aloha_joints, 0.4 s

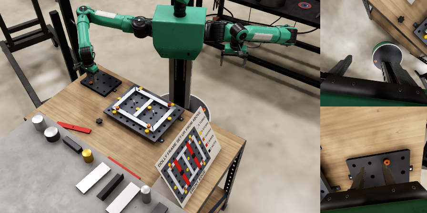R joints 72 103 -77 124 -90 83 -131, 360 -528 100, 1 0 -100, -46 -89 -1, 42. L joints 126 72 -92 126 -61 109 -121, 382 333 332, 0 0 -100, 0 -100 0, 110. Torso joints 616. Base. Camera 1726 176 1411, -67 -13 -74, -16 99 -3
[2.202, 1.252, -1.598, 2.202, -1.057, 1.897, -2.107, 1.00, 1.254, 1.790, -1.353, 2.161, -1.569, 1.443, -2.287, 0.38, 0.616, 0.000, 0.000, 0.000]

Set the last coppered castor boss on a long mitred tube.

[2.201, 1.251, -1.599, 2.201, -1.059, 1.896, -2.108, 1.00, 1.190, 1.868, -1.469, 2.135, -1.623, 1.280, -2.384, 0.38, 0.616, 0.000, 0.000, 0.000]
